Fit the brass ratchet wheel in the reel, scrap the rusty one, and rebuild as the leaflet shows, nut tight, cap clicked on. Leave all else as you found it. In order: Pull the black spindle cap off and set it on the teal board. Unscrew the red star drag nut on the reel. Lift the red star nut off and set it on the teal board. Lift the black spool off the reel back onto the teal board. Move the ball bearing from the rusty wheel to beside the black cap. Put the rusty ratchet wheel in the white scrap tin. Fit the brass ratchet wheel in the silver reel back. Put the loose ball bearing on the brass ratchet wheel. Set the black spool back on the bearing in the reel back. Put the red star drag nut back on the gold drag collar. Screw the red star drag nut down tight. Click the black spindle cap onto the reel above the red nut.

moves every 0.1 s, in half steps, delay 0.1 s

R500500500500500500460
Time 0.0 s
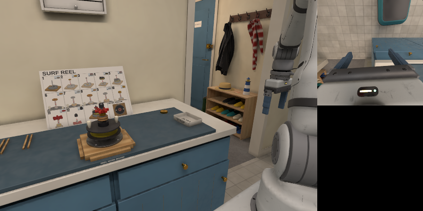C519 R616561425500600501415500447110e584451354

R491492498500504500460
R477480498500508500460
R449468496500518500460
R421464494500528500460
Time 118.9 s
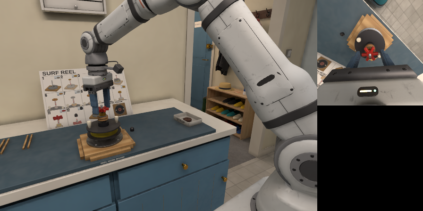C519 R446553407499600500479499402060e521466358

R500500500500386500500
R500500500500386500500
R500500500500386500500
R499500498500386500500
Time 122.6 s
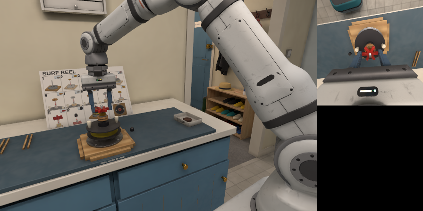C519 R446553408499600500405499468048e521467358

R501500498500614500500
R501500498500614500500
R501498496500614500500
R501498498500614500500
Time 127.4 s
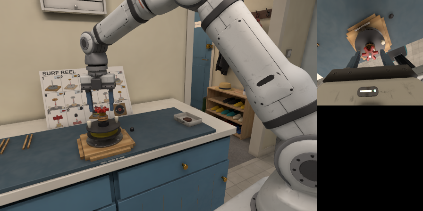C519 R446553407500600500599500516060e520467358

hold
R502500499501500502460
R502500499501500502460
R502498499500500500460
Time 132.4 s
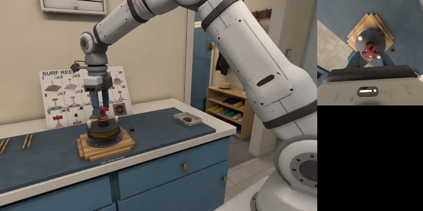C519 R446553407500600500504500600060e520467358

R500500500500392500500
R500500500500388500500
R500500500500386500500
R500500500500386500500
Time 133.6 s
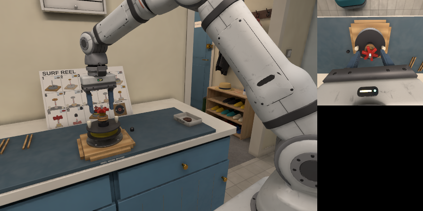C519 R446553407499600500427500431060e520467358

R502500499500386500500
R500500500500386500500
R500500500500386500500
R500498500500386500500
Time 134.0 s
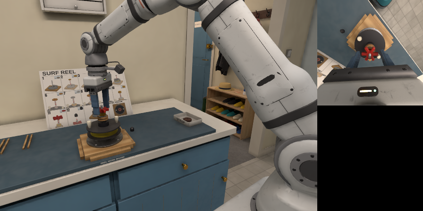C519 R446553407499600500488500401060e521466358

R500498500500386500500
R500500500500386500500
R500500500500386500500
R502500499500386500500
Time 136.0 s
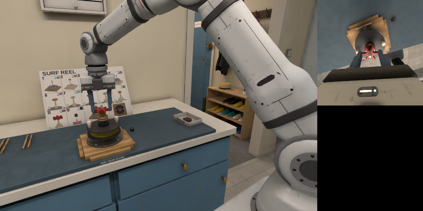C519 R446553407499600500598501521048e520467358

R500500500500572500500
R500500500500596500500
R502500499500608500500
R502500499500612500500
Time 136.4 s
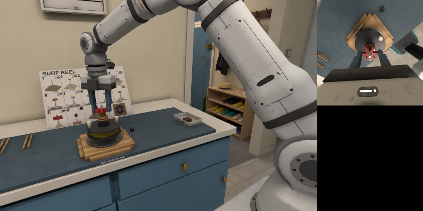C519 R446553407499600500591501459048e520467358

R502500499500614500500
R502500499500616500500
R502500499500614500500
R502500499500614500500
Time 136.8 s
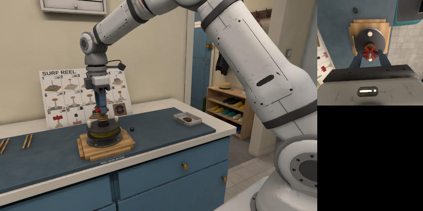C519 R446553407499600500535500406048e520467358

R502500499500614500500
R502500499500614500500
R503500497500614500500
R503500497500614500500
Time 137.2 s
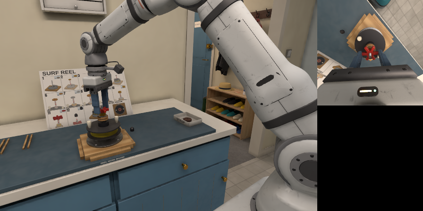C519 R446553407499600500466499406048e520467358

R503500497500614500500
R501500498500614500500
R501500498500616500500
R501500498500616500500
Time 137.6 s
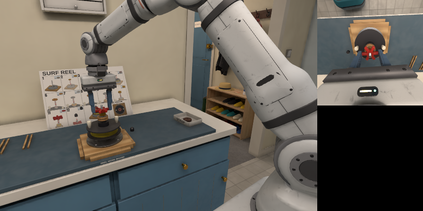C519 R446553408499600500405499468048e520467358

R501500498500614500500
R501500498500614500500
R501500496500614500500
R501500496500614500500
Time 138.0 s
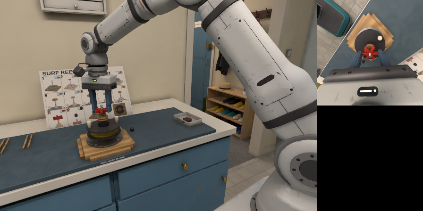C519 R446554408499600500411499546048e521466358

R501500496500614500500
R499500496500614500500
R499500498500614500500
R499500498500614500500
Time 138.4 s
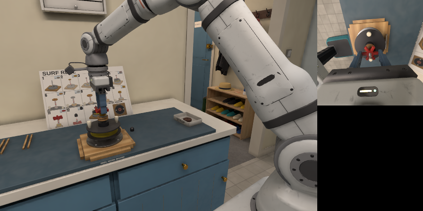C519 R446554407499600500471499596048e521466358

R499500498498602501500
R499500498498580501500
R499500498500552500500
hold
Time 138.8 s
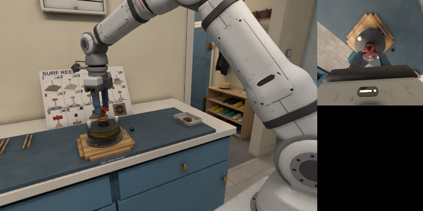C519 R446554407499600501527500596048e521466358

hold
hold
R499500498498500501512
hold
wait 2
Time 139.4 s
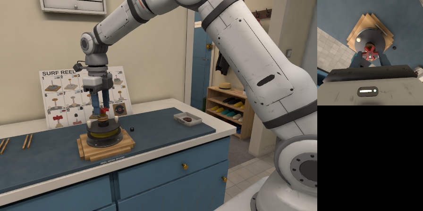C519 R446554407499600500530500595054e521467358

R500500500500500500500
hold
R500498500500484500500
R500498500500458500500
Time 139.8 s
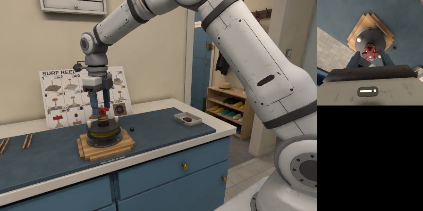C519 R446554407499600500530500595060e520467358

R501500502500426500500
R500500500500402500500
R502500499500388500500
R502498499500382500500
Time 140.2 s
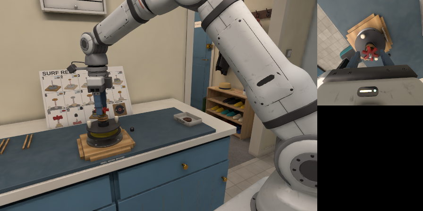C519 R446554407499600500485500599061e520467358

R500500500500380500500
R500500500500382500500
R500500500500382500500
R500498500500382500500
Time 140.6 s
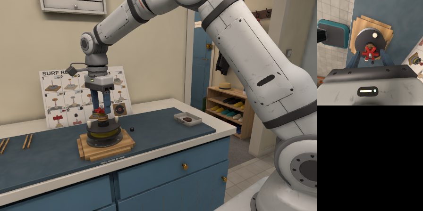C519 R446554407499600500412499547061e521466358

R500498500500382500500
R500500500499382498500
R500500500499382498500
R500500500500380500500
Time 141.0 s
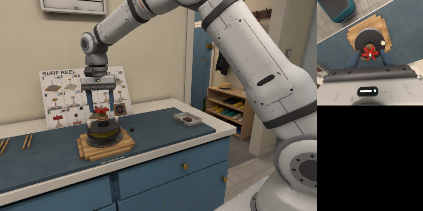C519 R446554407499600500406499467061e520467358

R500500500500380500500
R502500499500382500500
R499500498500382500500
R500500500500382500500
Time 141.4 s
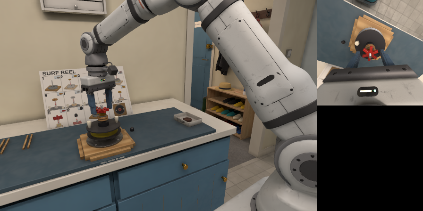C519 R446554407499600500461500408061e520467358

R500498500500382500500
R502500499500382500500
R502500499500394500500
R500500500500418500500
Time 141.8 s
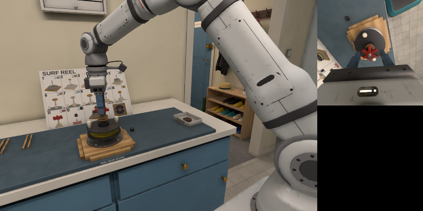C519 R446554407499600500541500409061e521467358

R500498500500448500500
R500500500500476500500
hold
hold
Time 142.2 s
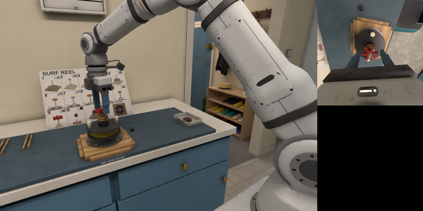C519 R446554407499600500567500426060e520467358

R500500500500500500460
R500498500500500500460
R500498500500500500460
R500500500500500500460
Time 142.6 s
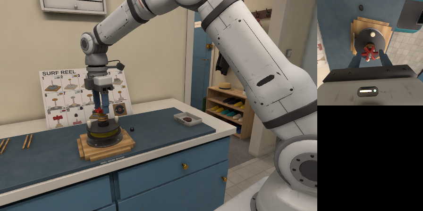C519 R446554407499600500568500426049e520467358

R501500498500500500490
R501500498500500500490
R501500498500514500490
R501500498500540500500
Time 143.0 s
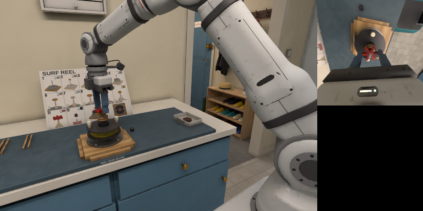C519 R446554407499600500565500424049e520467358

R501500498500568500500
R501500498500592500500
R501500498500604500500
R501500498500610500500
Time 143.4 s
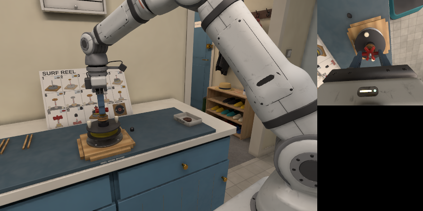C519 R446554407499600500514500401048e520467358

R501500498500610500500
R501500498500610500500
R501500498500610500500
R501500498500610500500
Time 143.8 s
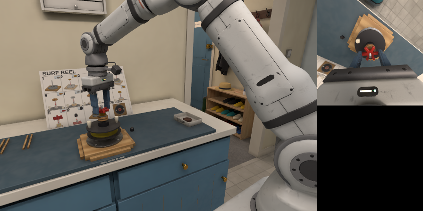C519 R446554407499600500442499419048e521467358

R501500498500610500500
R501500498500610500500
R501500498500610500500
R501500498500610500500
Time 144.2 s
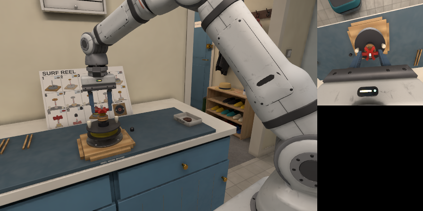C519 R446554407499600500404499472048e521467358

R501500498500610500500
R501500498500610500500
R501500498500610500500
R501500498500610500500
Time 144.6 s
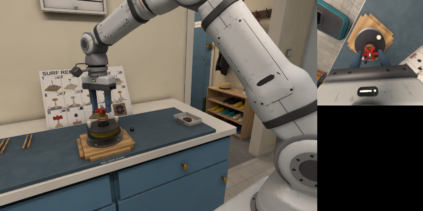C519 R446554407499600500411499546048e521466358

R501500498500606500500
R501500498500596500500
R501500498500582500500
R501500498500568500500
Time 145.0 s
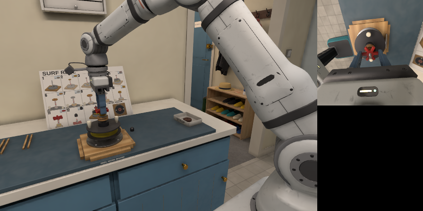C519 R446554407499600500467499594048e521467358

R501500498500554500500
R501500498500542500500
R501500498500530500500
R501500498500524500500
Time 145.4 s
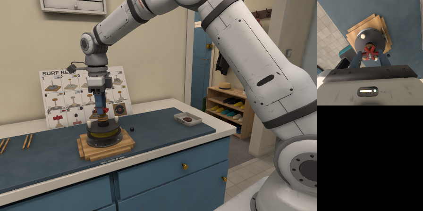C519 R446554407499600500494500600048e520467358

R501500498500516500500
R501500498500510500500
hold
R500500500500500500500
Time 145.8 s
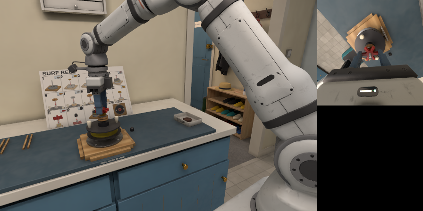C519 R446554407499600500501500600049e521467358

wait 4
R500500500500500500512
hold
hold
hold
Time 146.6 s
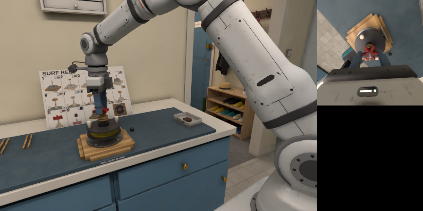C519 R446554407499600500501500600058e520467358

hold
hold
R502498499
R502486499
R502470501
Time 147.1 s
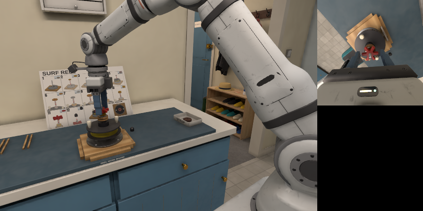C519 R446554407499600500501500600060e520467358

R507454510
R516446520
R529462535500502500500
R539492549500502500471
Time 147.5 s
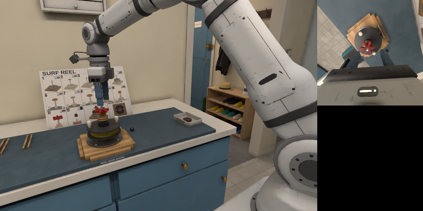C519 R448544410499600500501500600060e523465358

R546528559500502500500
R549552563500502500500
R548568559500504500500
R545576556
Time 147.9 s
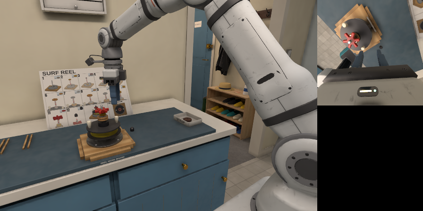C519 R459553424499600500503500600031e526466365

R540584551
R536586546500502500500
R531586537
R525582528
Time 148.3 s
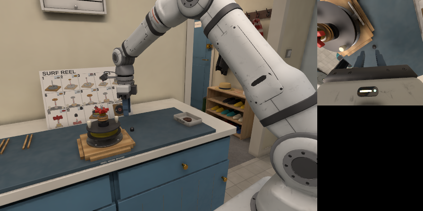C519 R466570433499600500505500600031e525471373

R515566516
R507546508
R503524503
hold
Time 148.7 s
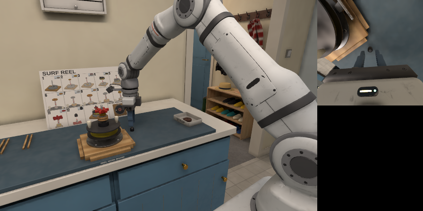C519 R468581436499600500505500600031e524475376

hold
hold
R499508498
R499516498499502498500
R499524498
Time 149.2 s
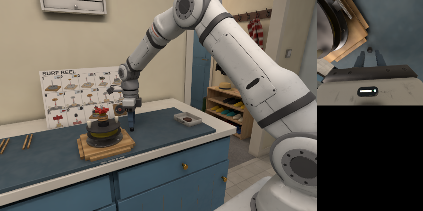C519 R468582436499600500505500600031e523476377

R498524501
R500520500
R500514500
hold
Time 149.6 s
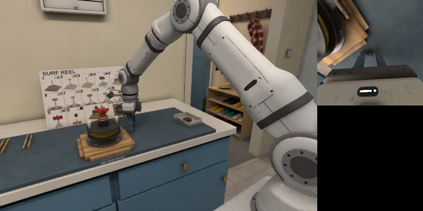C519 R468586436500600500506500600031e522477378

hold
R500498500500500500468
hold
hold
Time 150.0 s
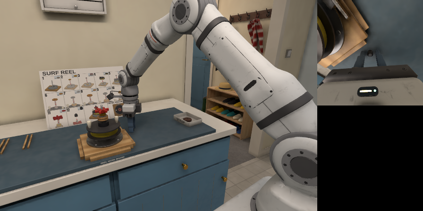C519 R468587436500600500506500600031e522478378

hold
hold
hold
hold
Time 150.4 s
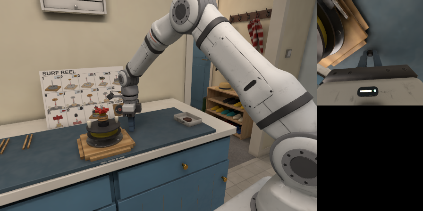C519 R468587436500600500506500600017e522478378

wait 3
R500502500
hold
hold
R499482498
R499460496
R493430490
R486410481
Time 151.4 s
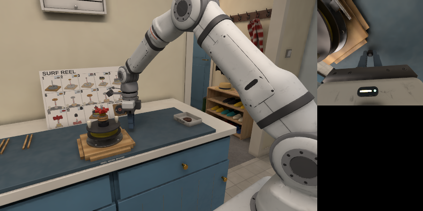C519 R468580435500600500506500600017e523475376

R475398472
R470398461
R463404450
R457410444
